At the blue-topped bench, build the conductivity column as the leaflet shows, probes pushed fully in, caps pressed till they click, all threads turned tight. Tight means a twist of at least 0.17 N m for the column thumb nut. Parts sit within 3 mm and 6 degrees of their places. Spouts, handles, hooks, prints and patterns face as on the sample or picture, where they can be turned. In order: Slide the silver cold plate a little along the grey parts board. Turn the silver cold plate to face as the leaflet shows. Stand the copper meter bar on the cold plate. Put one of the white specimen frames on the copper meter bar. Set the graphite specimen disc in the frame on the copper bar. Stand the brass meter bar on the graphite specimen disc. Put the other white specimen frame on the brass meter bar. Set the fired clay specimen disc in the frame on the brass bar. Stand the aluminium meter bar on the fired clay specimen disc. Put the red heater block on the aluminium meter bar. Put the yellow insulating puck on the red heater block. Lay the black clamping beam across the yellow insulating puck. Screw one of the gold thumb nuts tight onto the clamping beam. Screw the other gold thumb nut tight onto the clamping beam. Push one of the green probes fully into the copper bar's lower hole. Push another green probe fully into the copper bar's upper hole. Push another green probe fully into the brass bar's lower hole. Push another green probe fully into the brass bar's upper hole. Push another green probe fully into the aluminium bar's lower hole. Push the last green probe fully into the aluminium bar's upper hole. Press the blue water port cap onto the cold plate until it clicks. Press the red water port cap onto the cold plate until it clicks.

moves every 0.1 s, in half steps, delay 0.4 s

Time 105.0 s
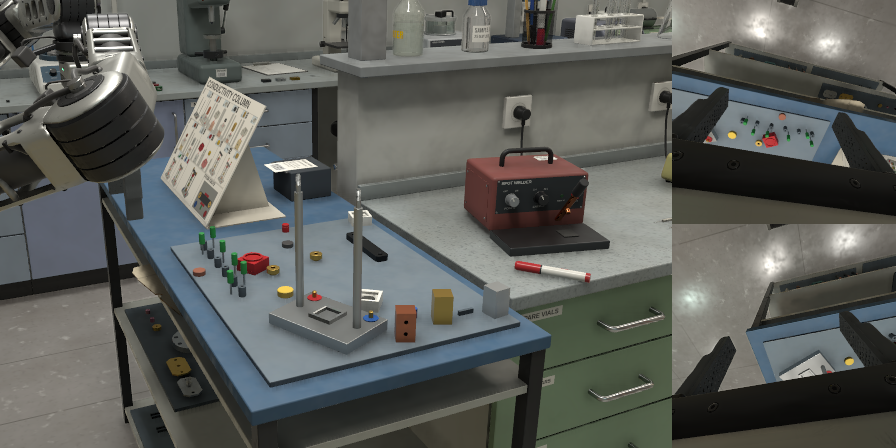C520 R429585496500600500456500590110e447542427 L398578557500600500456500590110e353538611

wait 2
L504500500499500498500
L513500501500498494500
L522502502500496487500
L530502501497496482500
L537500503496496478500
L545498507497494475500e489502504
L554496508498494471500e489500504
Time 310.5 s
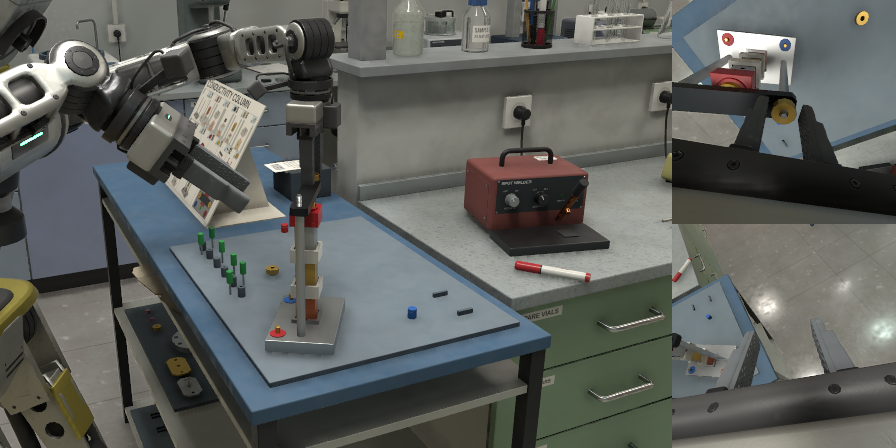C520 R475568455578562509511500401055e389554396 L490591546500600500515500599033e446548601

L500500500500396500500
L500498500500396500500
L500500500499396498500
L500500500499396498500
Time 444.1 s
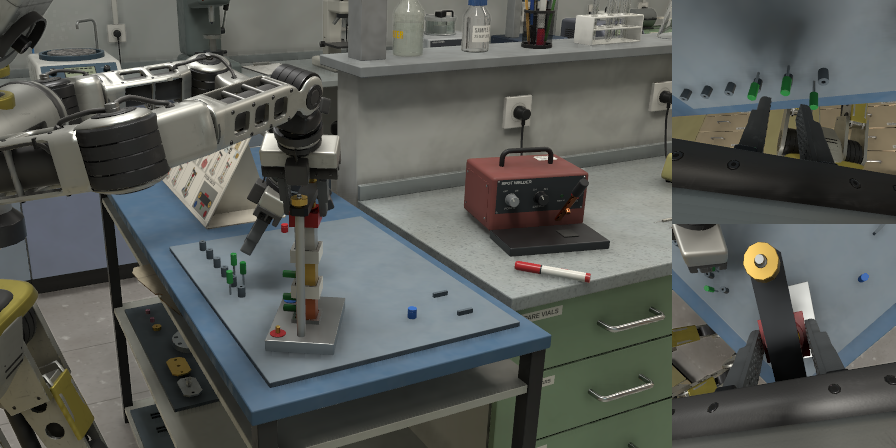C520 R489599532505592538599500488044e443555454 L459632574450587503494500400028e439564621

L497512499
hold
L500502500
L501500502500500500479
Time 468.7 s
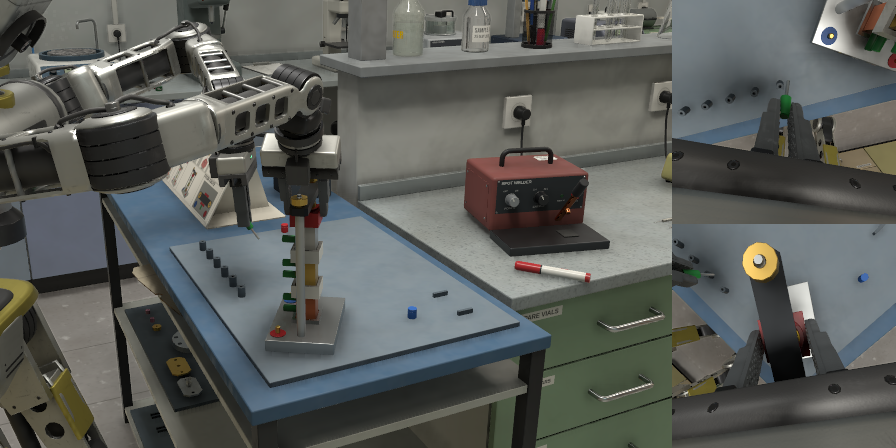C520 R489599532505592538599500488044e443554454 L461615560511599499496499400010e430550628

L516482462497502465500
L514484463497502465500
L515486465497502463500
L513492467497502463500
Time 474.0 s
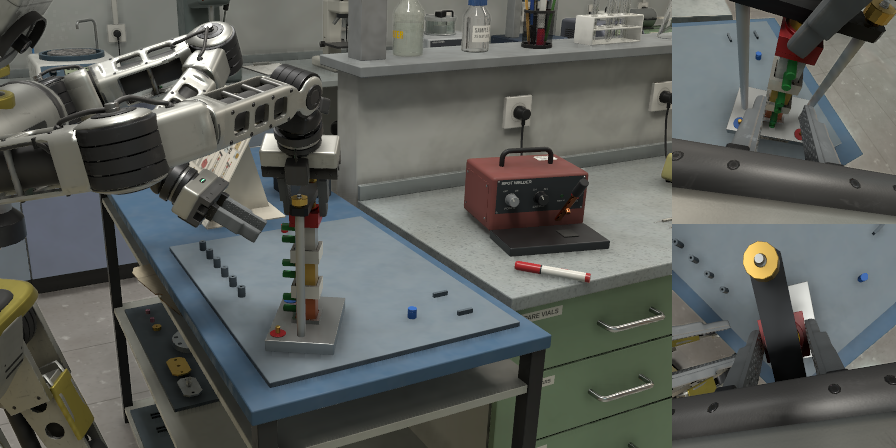C520 R489599532505592538599500488044e443554453 L471608534585551489488498401036e446547599

R500486500 L544428560503500507500e431470590
R501470502 L553434563502506506500e427490591
R500454500500502500500 L561444561501514504500e430508586
R499444496503506501500 L570462555501524504500e439522572
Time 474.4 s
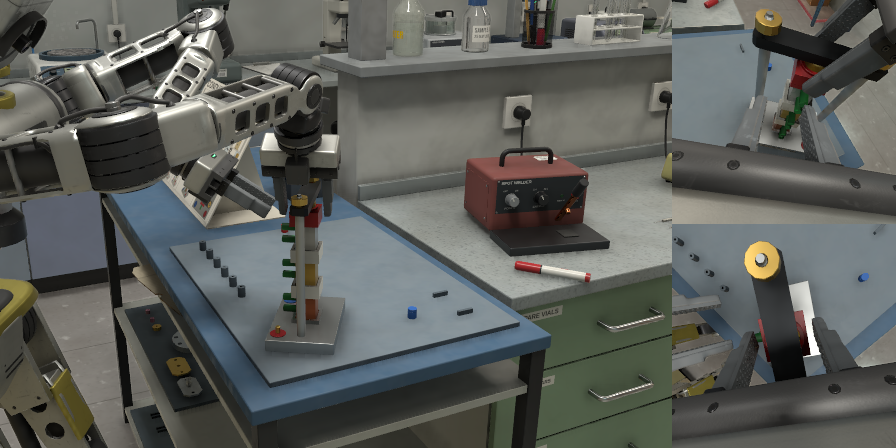C520 R489599531504593537599500489058e443554454 L475599541584554493492498400036e441542608

R498442490504510500500 L574480545502530506495
R499446479506518500500 L575504530503534507500
R496452472510524498500 L576526514503536507500
R495460463511530496500 L575548500505536507500
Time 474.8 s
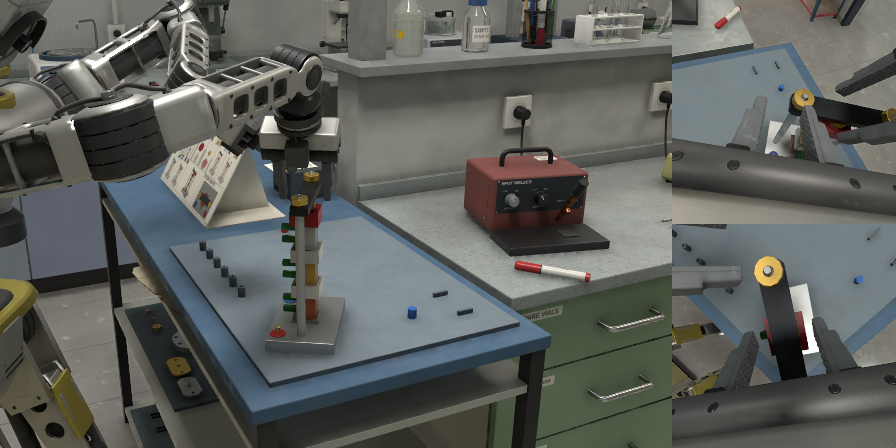C520 R488591532505593538599500488058e442551454 L487586554581558487485498401036e426539627

R493466458513534495500 L570562489505536509500
R493472452513536495500 L565576480508532510500e551514460
R492474445513536495500 L560586473508530510500e560524450
R491478441512534493500 L554594467508528510500
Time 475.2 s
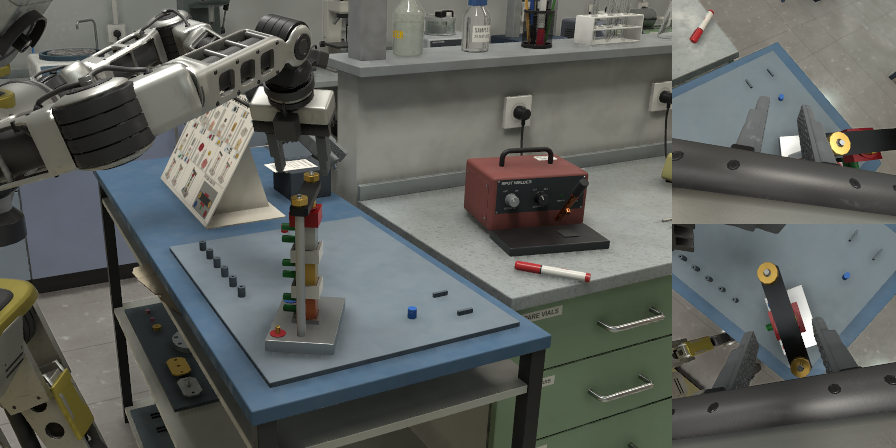C520 R488580527511590542596500473058e440546449 L503588560572562469461498408031e421545634

R488480440512534491500 L547598465508524510500
R489484436512534491500 L540602464509522507500
R487486432512536491500 L535602463509520507500
R487490426510536492500 L530596465507518506500
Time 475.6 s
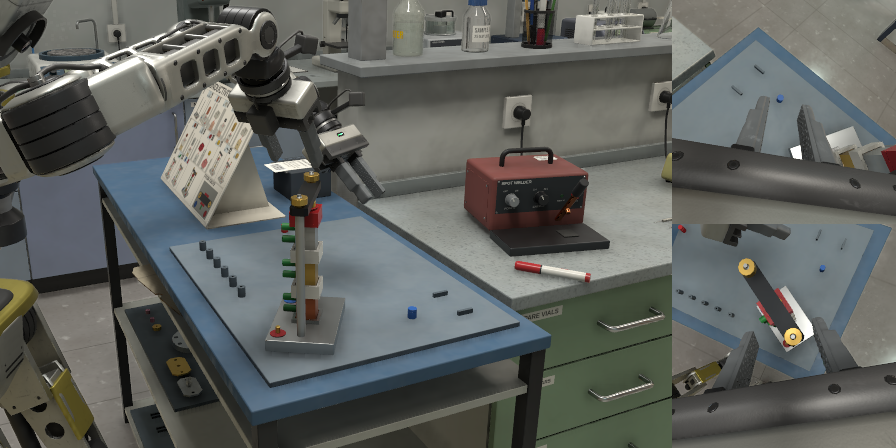C520 R486574516527585545586500449058e433543435 L518604556558569457441498419031e431549627

R487490424509534490500 L523582470504516505500
R485494420507534489500e437504447 L513558478503510503500
R484494418507536489500 L507534485503506501500
R481494415507536489500 L504516492
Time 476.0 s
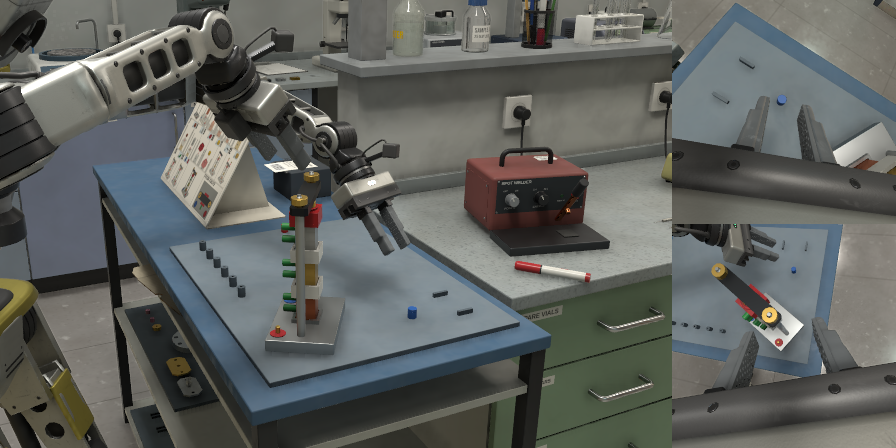C520 R483570502544578543570500428058e423543420 L527625549547574453430499429031e442562615

R482498413505536490500 L501506497
R484498410504536488500
R484498412504536488500
R484498418503532490500
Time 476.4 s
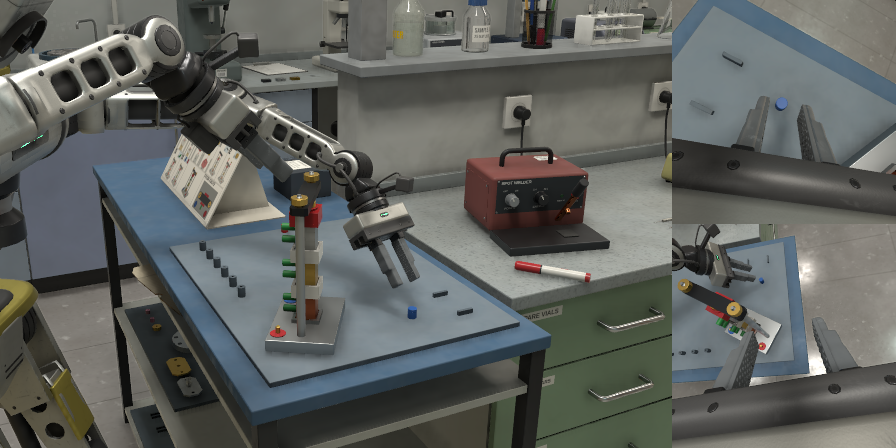C520 R480569484561572534548500413058e410544408 L530636545542576451425499434031e447573607

R487498430502528493500
R492498450500520494500
R495500470499512496500
R497500486
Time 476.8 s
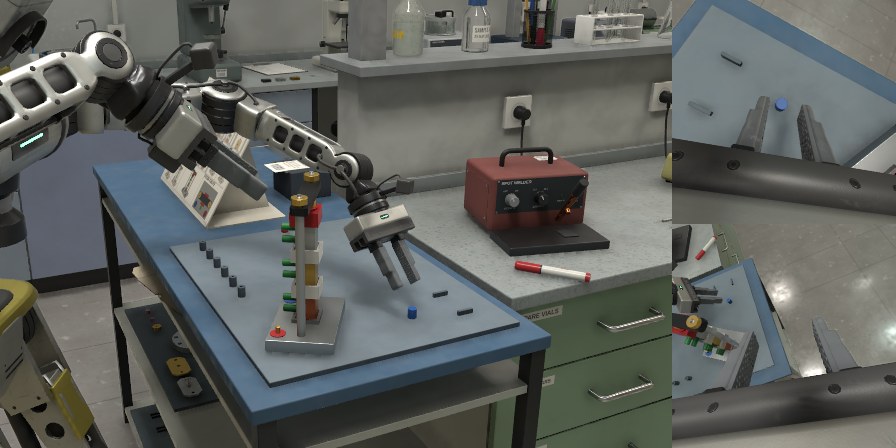C520 R477568465574565518524500403058e397550399 L530636545542576451425499434031e447574606

R499500496500502500500
hold
hold
hold
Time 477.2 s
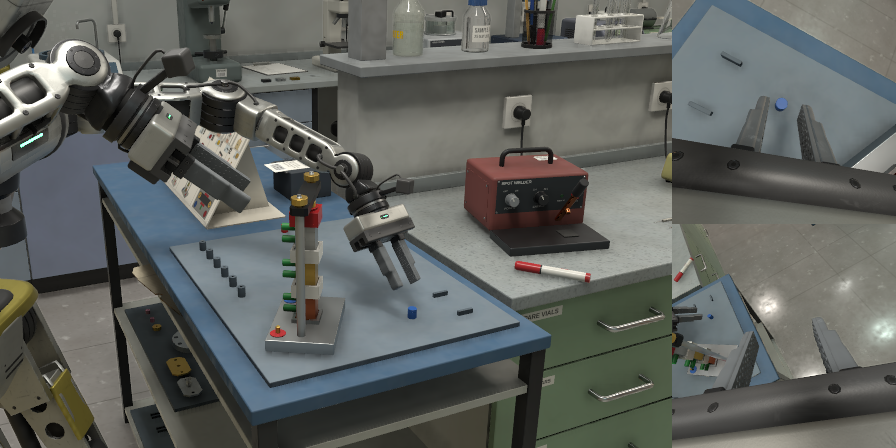C520 R475568456578562509511500401058e390554396 L530636545542576451425499434031e447574606

hold
L501508497
L504518494
L507532491503502501500
L510538488
L510538486
L508530488
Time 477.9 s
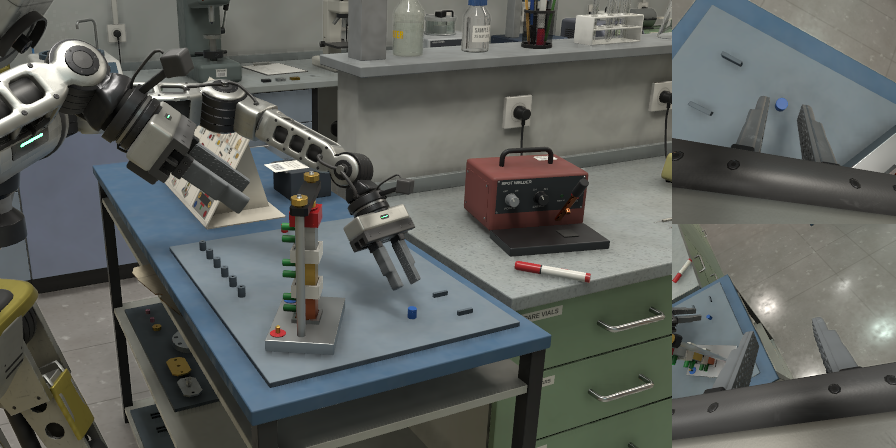C520 R475568456578562508511500401058e390554396 L530637545542576451425499434031e447574606

L506520493
L503512497
L502504499
hold
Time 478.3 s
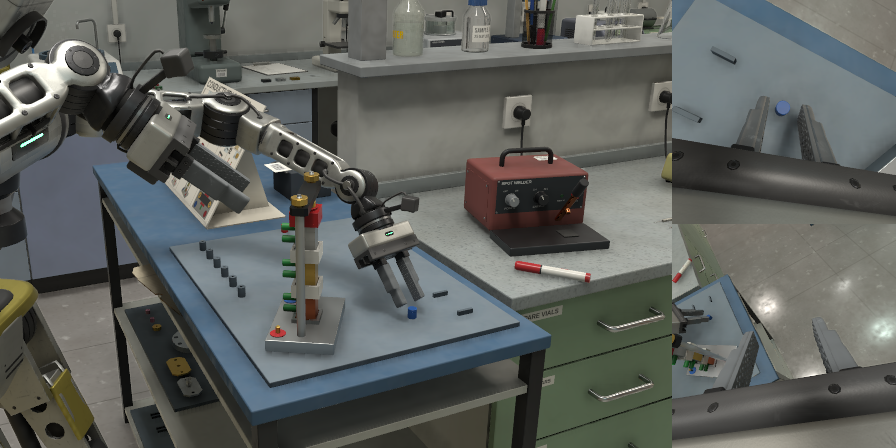C520 R475568456578562508511500401058e390554396 L532644543541577452424499434031e448579601

hold
L500500500500500500477
hold
hold
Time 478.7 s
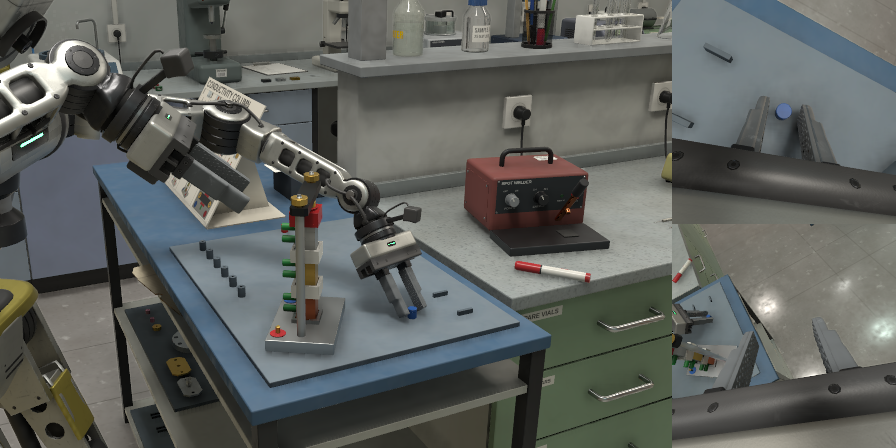C520 R475568456578562508511500401058e390554396 L533647542541577452425499434031e449582598

hold
hold
hold
hold
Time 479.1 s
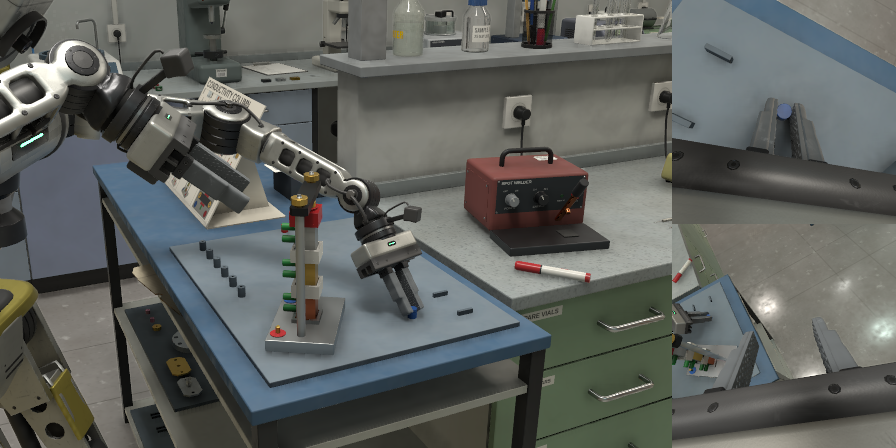C520 R475568456578562508511500401058e390554396 L533647542542577452425499434014e449582598

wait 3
L498494501
L496486501
L490476508
L478470517500502500500
R500500500 L458470531500504500500
L436470541500504500500e471452577
L419474547500504500500
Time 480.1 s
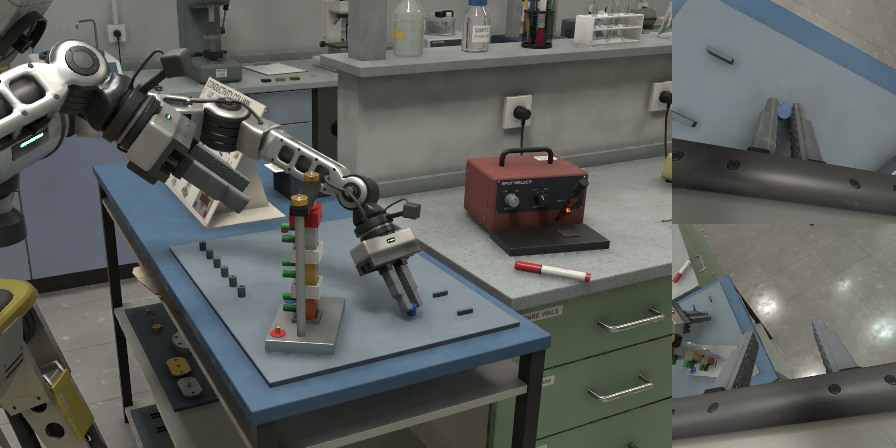C520 R475568456578562508511500401058e390554396 L532645542542577452425499434014e449580599

L407480548498504501500
L397486538499504503500
L395488526
L393490510
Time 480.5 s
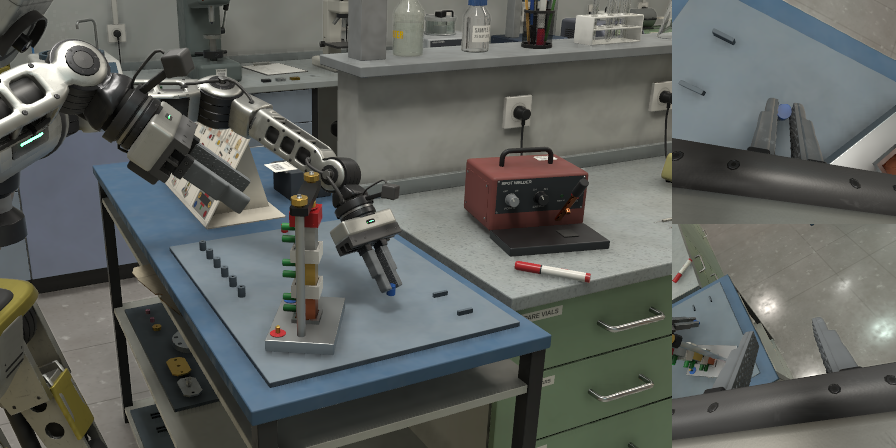C520 R475568456578562508511500401058e390554396 L522638549541577451423500436014e445573612

L392492497
L403494487500500500500e457502539
L418496481500498500500
L442498483
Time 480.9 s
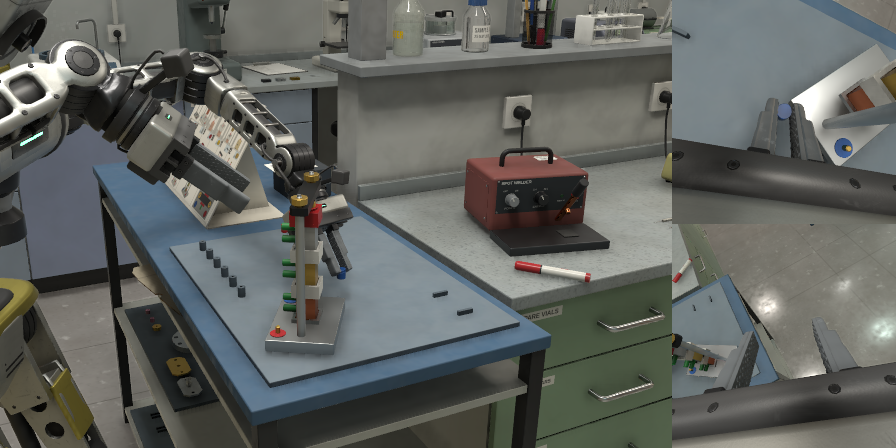C520 R475568456578562509511500401058e390554396 L500635556540577450422499437014e433564628

L466500489
L483502496
hold
hold
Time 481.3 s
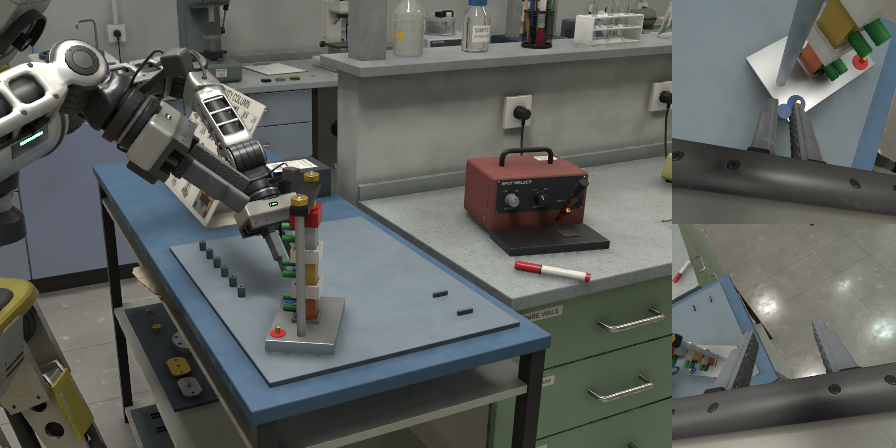C520 R475568456578562508511500401058e389554396 L480634553541577450423499437014e424564637

hold
L504502492
L510504486
L517508477
L520514473501502502500
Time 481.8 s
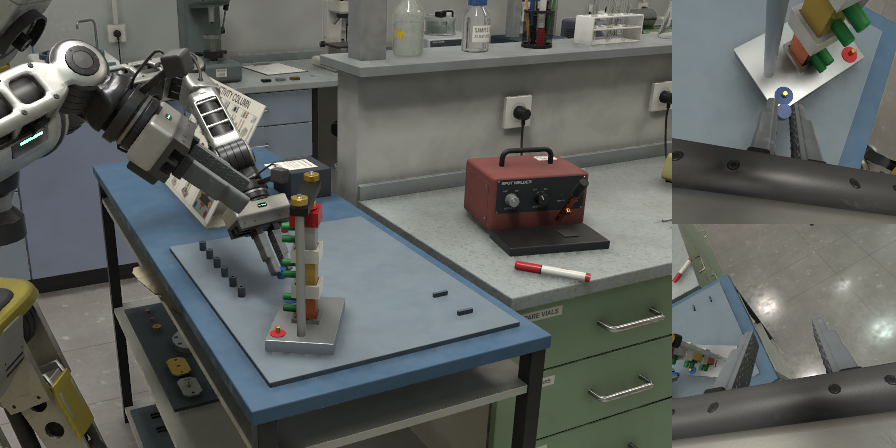C520 R475568456578562508511500401058e389554396 L477634552540577450423499437014e422565638

L516518479
L508518488
L502520495
L501520497
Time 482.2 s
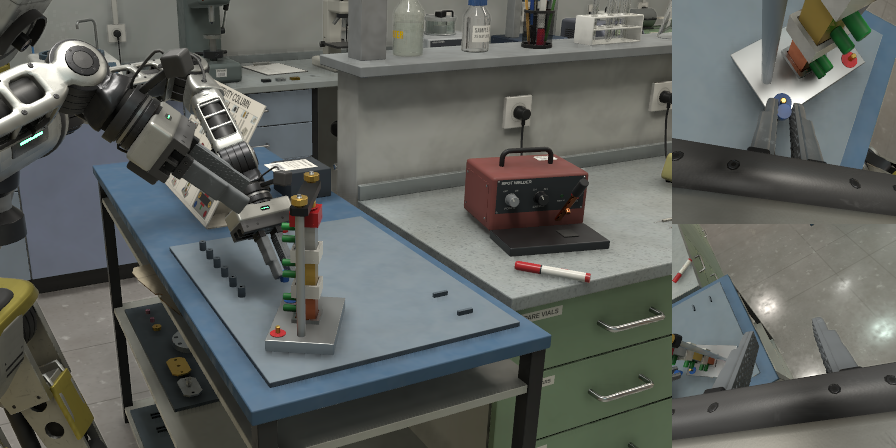C520 R475568456578562508511500401058e389554396 L479635550540577450423499437014e425565635

L500520500
L500518500
L500516500
L500522500
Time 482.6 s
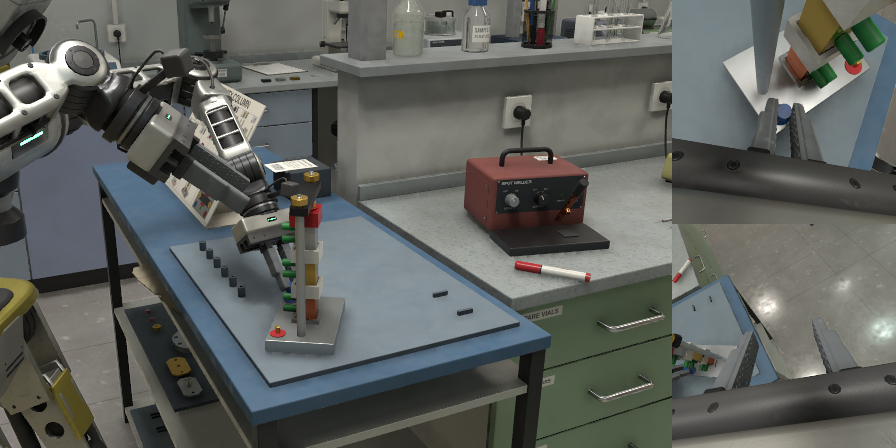C520 R475568456578562508511500401058e390554396 L481639546539577450422499437014e429567632

L500524500
L500526500
hold
hold
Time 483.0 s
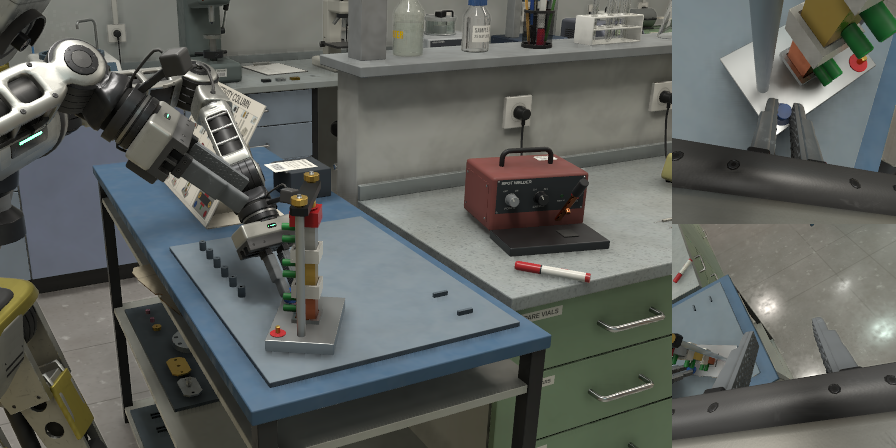C520 R475568456578561508511500401058e390554396 L482641546540576449422499437014e430569632

hold
L498528501e508504493
L498530501e511502489
L498532501e509510490
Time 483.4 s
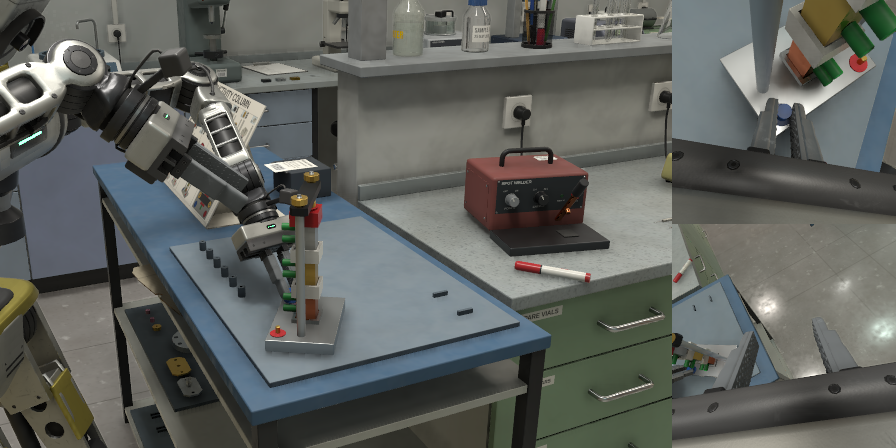C520 R474568456578561508511500401058e389554396 L482641546541576449422500437014e429570632

L498534501e508510493
hold
L498532501
hold
hold
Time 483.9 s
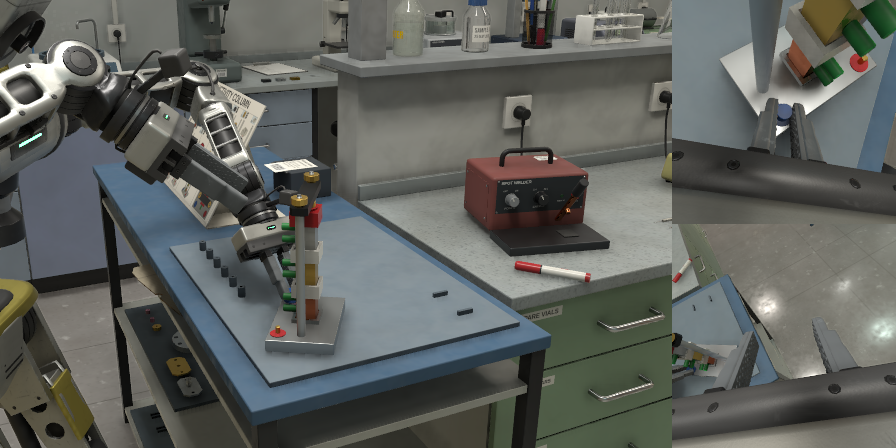C520 R474568456578561508511500401058e390555396 L482642546541575449422500437014e430569632

L498526501
L498522501
L498514501
L498506501
L498502501
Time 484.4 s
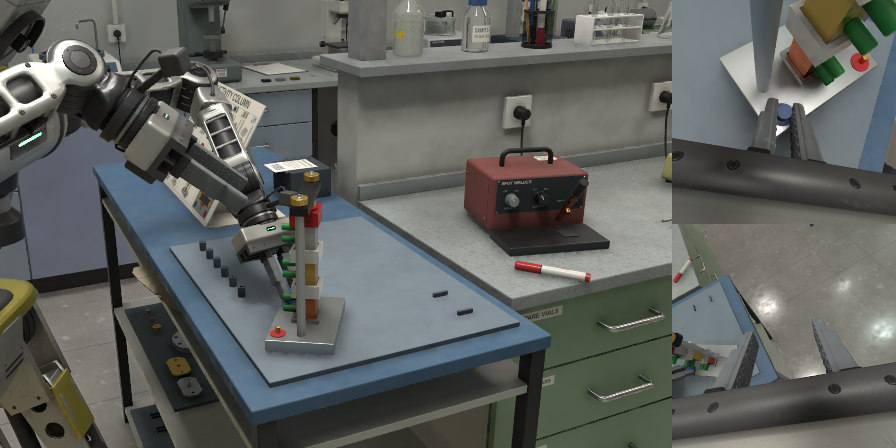C520 R474568456578561508511500401058e390554396 L482642546541575449422500437014e430570632

L498498501
L498496501
hold
hold
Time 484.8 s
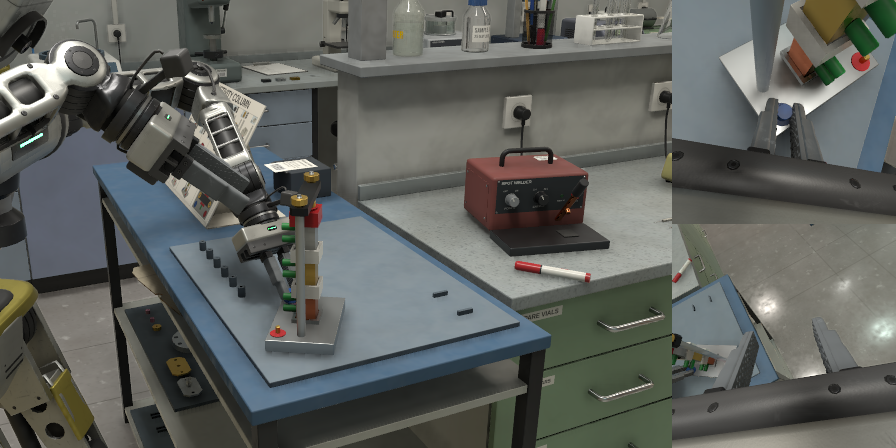C520 R475568455578562508511500401058e390554396 L482642546540577449422499437014e430569632

L500500500
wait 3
L498500501500500500511
hold
L500500500
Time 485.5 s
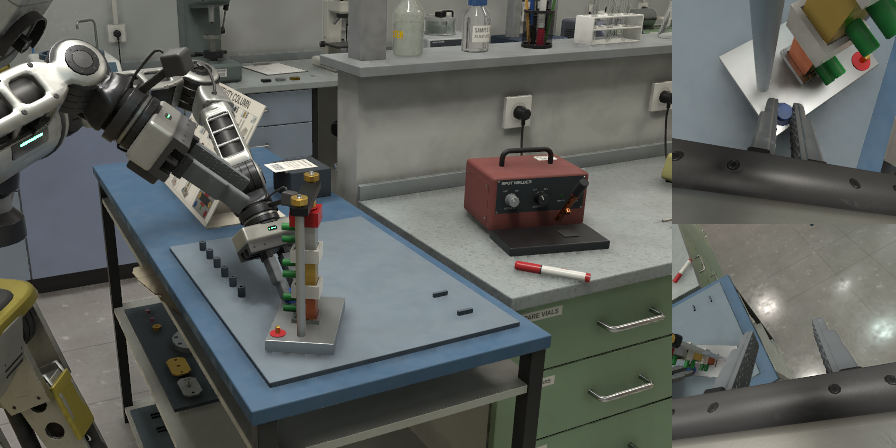C520 R475568456578562508511500401058e390554396 L482642546539577450422499437014e430569631

hold
L501498502
L497492503
L493484509
L489474517500498500500
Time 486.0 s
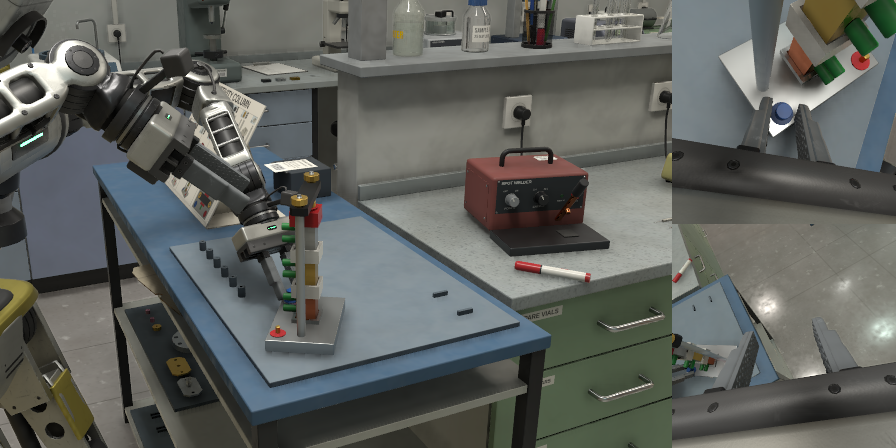C520 R475568456578562508511500401058e390554396 L482642546539577450422499437025e430569631

L484468525500494500500
L481468530500486500500
L484472532501480502500
L490478531503474503500
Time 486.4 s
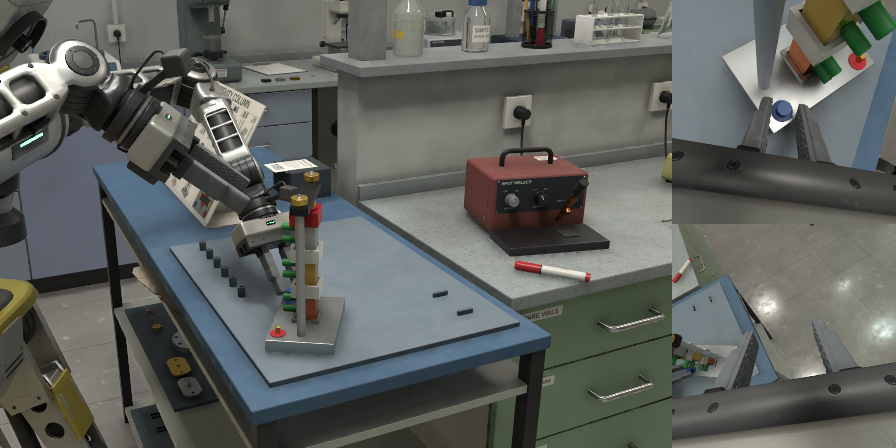C520 R475568456578562508511500401058e390554396 L481640548540577450422499437025e429568632

L494486530504468505500
L498490529503464503500
L500492530503462503500e498498501
L503492531501464504500e498494501
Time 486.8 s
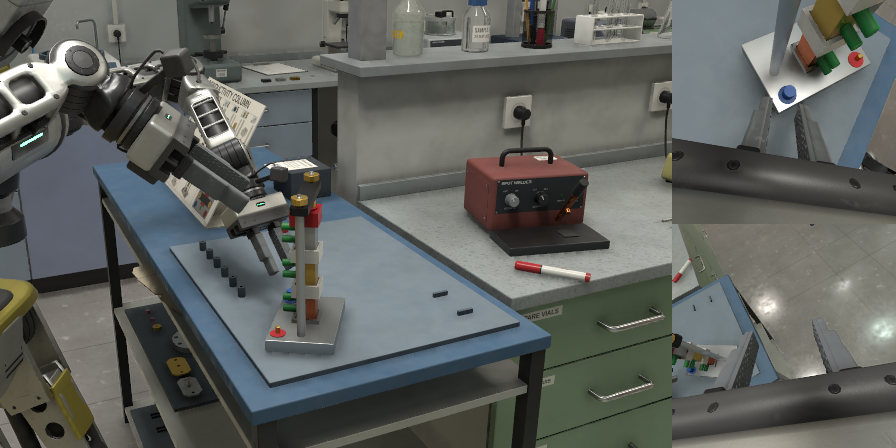C520 R475568456578562508511500401058e390554396 L477633554544578455430499429025e422566638

L503494531501464504500
L504496533501464504500
L502498533501464504500
L503498537501464504500
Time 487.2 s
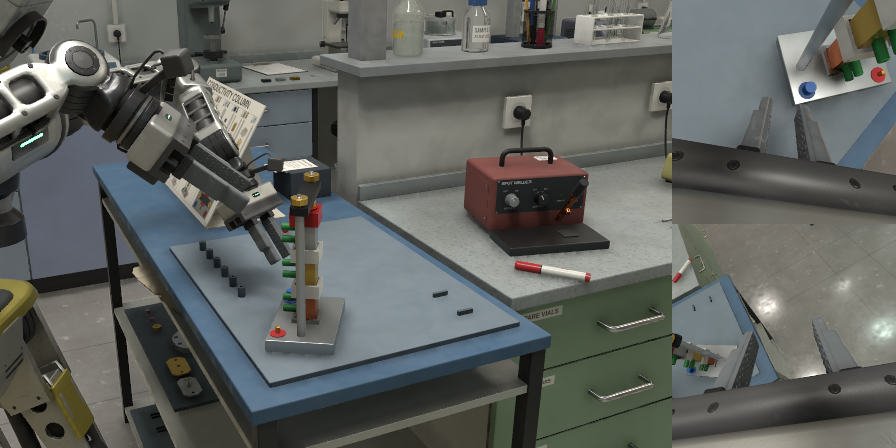C520 R475568456578562508511500401058e390554396 L477631561552580470451499413025e419566640

L504498539501462502500
L504500539501462502500
L505502541501464502500
L505502543501464502500e503496497
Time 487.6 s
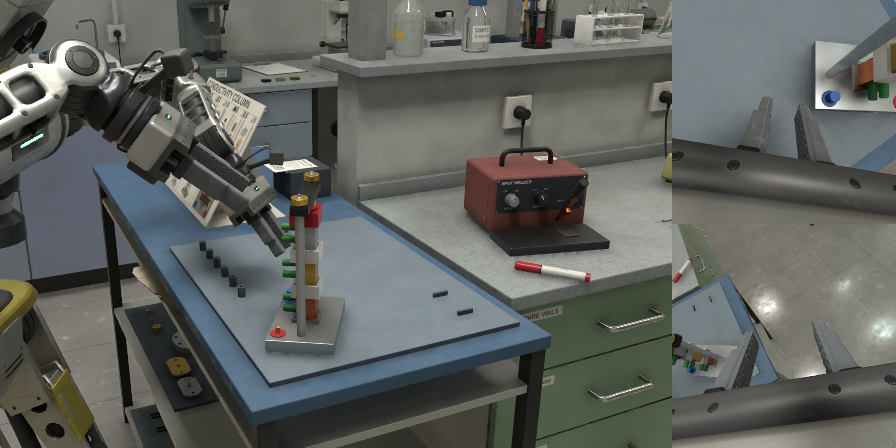C520 R475568456578562508511500401058e390555396 L477630568556581485476499403025e419566640

L504502545501464502500
L502502546501464502500
L501506549499464503500
L502506551499464503500
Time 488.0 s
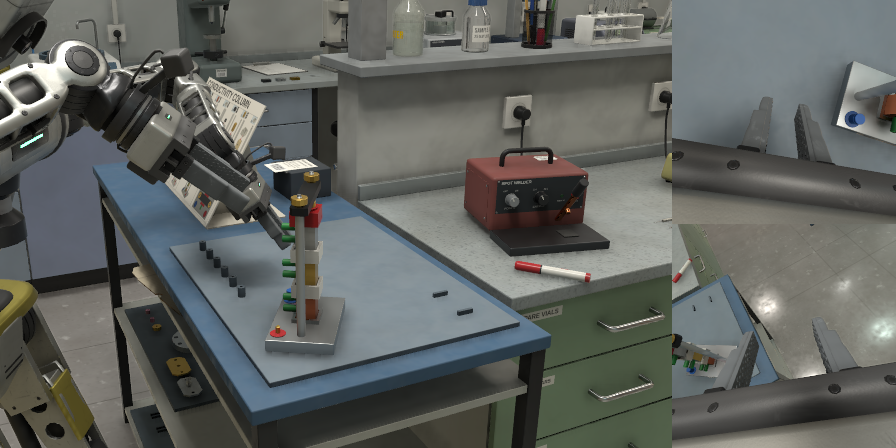C520 R475568456578562508511500401058e390555396 L478630577557582501504499400025e419567640

L499506554501462502507
L498506556501462502500
L496506559498464501500
L495506562498464501500
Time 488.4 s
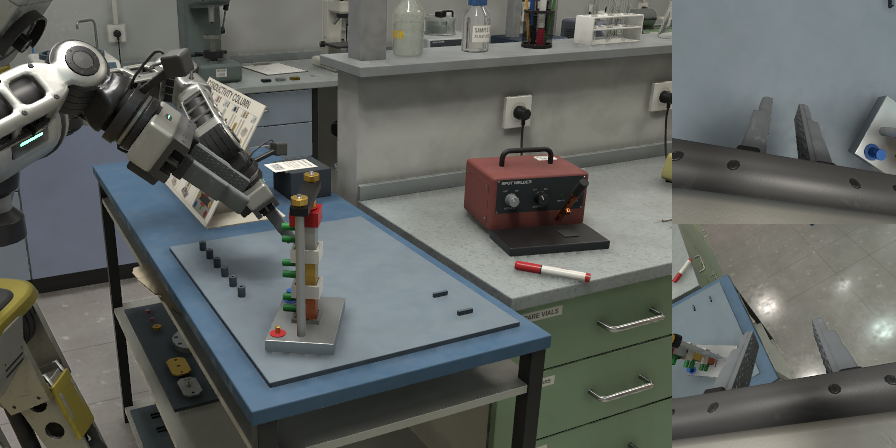C520 R475568456578562508511500401058e390554396 L478631587553583516531499405025e419567640

Re500502500 L494506564501464502500e484496508
L491508567501464502500e484494508
L491508572500464500500
L488508577498464501500
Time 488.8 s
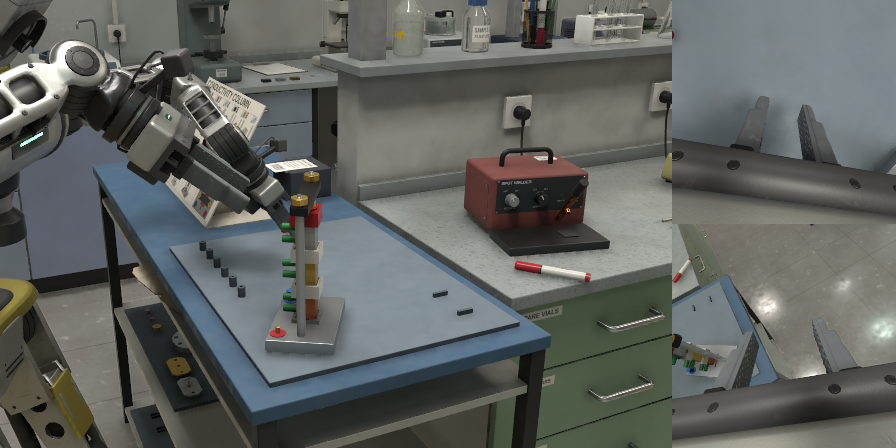C520 R475568456578562508511500401058e390554396 L478632599546584529556499417032e416568642

L485510580499464503500
L485510585500462500500
L485508585500464500500
L483506579500468500500
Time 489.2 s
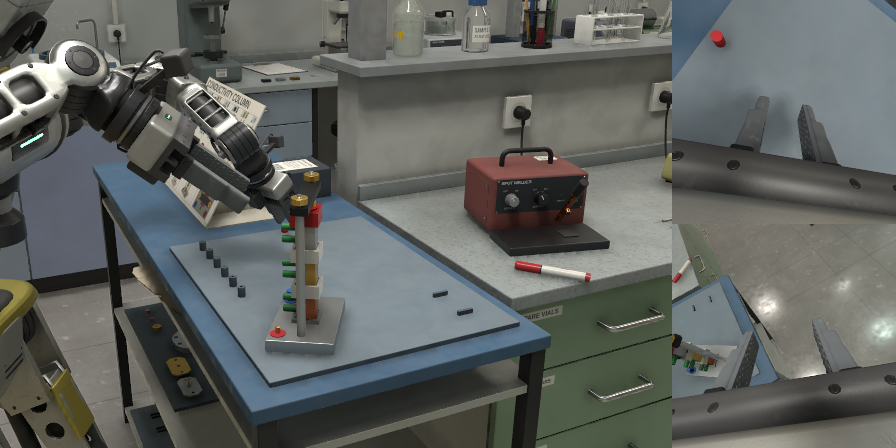C520 R475568455578562508511500401058e390554396 L476634614536584540576499435032e412568644

L485506568500474500500
L490504547500484500500
L495502526500490500500
L500500511
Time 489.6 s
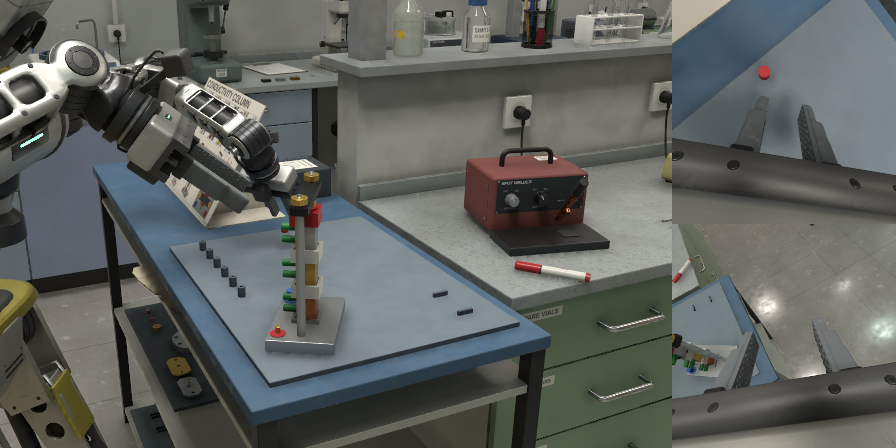C520 R475568456578562508511500401058e390554396 L472635632523585547591499458032e405569647

L501500502
hold
hold
hold
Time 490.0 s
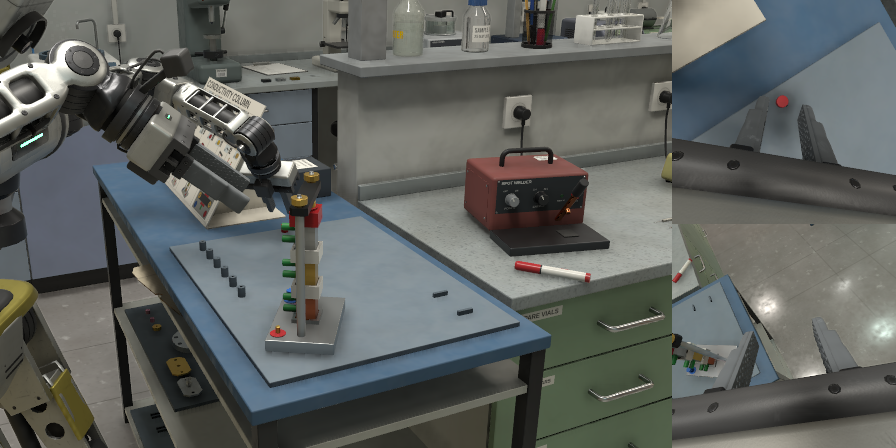C520 R475568456578562508511500401058e390554396 L470636641517585550595499469032e401569649

hold
hold
L502500499
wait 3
L501508502
L502518506
L502532510501502502500
L503540514
